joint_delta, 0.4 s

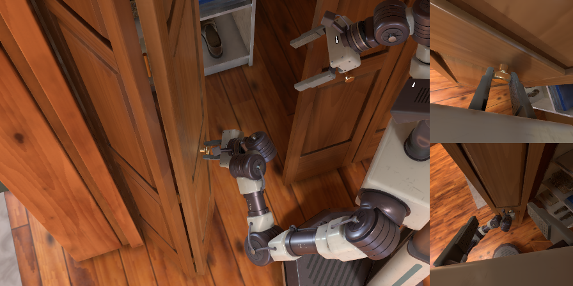R joints 164 27 -84 113 -74 29 -12, 373 -14 1437, 68 36 -64, 47 -88 1, 104. L joints 36 13 -41 107 -57 -94 -55, 596 65 906, 76 9 -64, 33 -91 26, 31. Torso joints 731. Camera 184 725 2611, 21 -37 -90, -89 -45 -3

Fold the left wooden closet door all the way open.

R500500500501500500501500 L568541477405528537552469
